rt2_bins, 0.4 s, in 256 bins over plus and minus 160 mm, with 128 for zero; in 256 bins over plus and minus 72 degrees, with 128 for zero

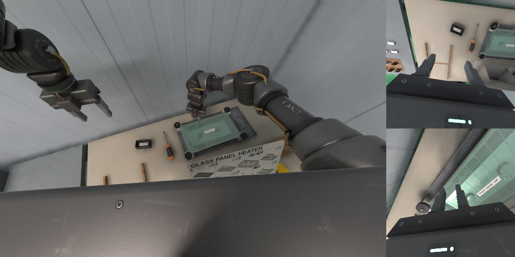R 571 -51 922, -1 -1 -100, -37 -93 1, 25. L 393 306 1247, -1 0 -100, 16 -99 0, 70. Base. Camera 122 -2 1600, 49 -3 -87, -6 -100 0

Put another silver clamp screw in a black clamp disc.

0 128 127 128 128 128 128 198 128 128 128 128 128 128 93 129 128 128
